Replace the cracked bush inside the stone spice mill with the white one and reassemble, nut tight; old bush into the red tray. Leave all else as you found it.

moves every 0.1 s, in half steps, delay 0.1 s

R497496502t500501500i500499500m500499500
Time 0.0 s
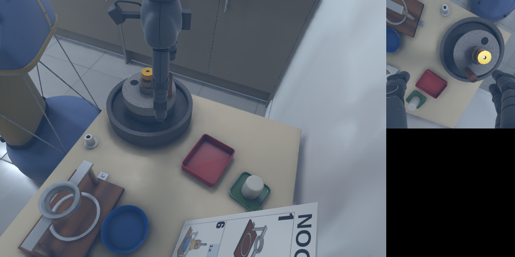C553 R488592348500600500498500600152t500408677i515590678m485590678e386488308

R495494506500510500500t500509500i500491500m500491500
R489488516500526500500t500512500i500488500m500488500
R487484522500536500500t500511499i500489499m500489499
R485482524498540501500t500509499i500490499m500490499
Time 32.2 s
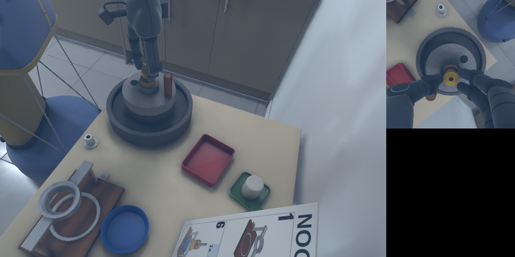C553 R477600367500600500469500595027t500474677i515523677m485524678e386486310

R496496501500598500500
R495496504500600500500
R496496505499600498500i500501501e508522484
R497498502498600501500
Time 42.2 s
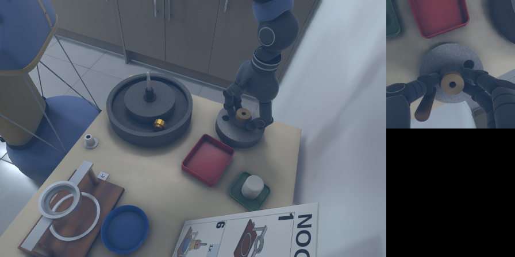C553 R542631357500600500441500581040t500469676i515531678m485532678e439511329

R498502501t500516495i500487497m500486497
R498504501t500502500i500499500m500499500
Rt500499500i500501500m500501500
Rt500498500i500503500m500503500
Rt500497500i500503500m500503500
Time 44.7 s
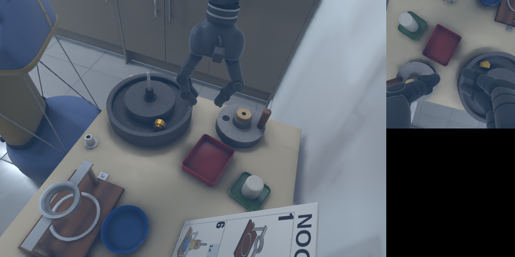C553 R512607351496598480400498510040t500468676i515530678m485530678e418489329

R444502492493464508500e475492484
R443508491493464508500e474492485
R446510491492464506500e472494483
R444512492492464506500
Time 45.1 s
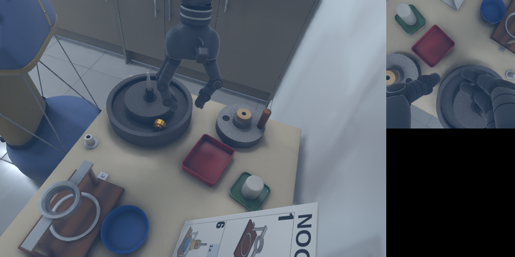C553 R500609349498597474402494483040t500468676i515530678m485530678e411486326

R446514491492464506500
R448520492492464506500
R454524495492466506500
R465530497496474505500
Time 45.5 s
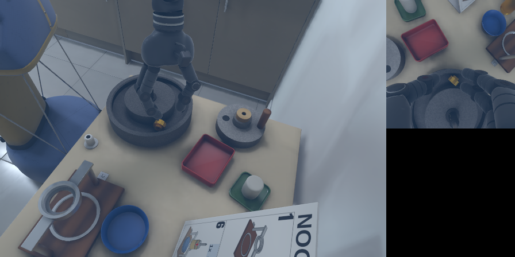C553 R490613346502595468410488458040t500468676i515530678m485530678e404485322

R476530498498484504500
R486518498
hold
hold
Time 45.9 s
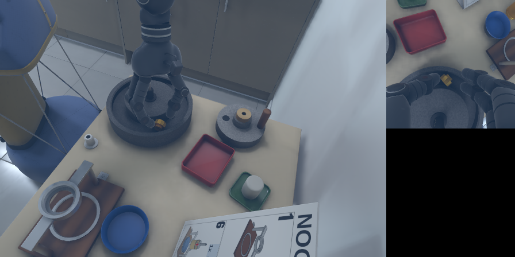C553 R485619345503594467415485449040t500468676i515530678m485530678e403486320

hold
hold
R500502503
R500506503
R501508502
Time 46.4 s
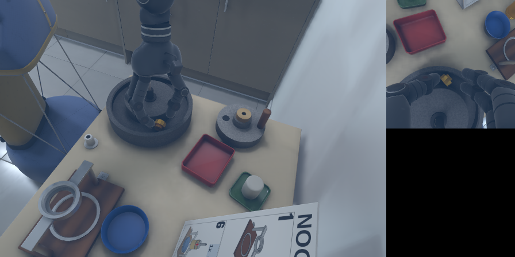C553 R485618345503594467415485450040t500468676i515530678m485530678e403486320

R501508502
R500510503
R498510504
R498508504
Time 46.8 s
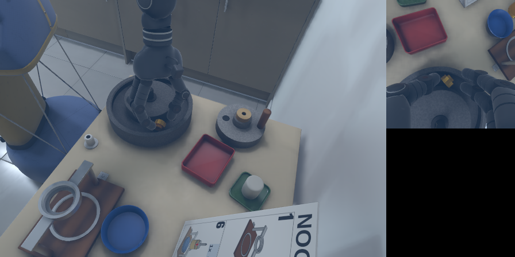C553 R486621346503594467415485450040t500468676i515530678m485530678e405487320

R498508501
R498508501
R498508501
R498508501
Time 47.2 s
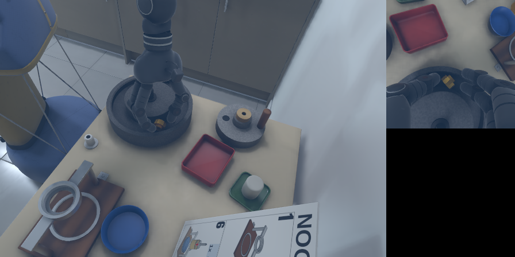C553 R486623346503594467415485450040t500468676i515530678m485530678e406488320

R497508502
R497508502
R498508501
R498506501
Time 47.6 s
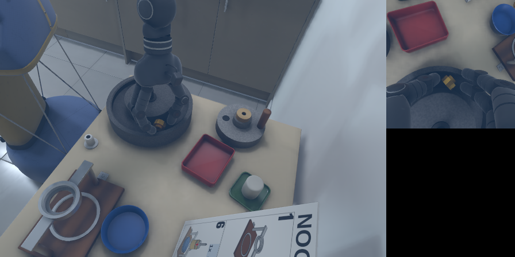C553 R486626346503594467415485450040t500468676i515530678m485530678e407489320

R498502501
hold
hold
Rt500502500i500498500m500497500
Rt500510500i500490500m500490500
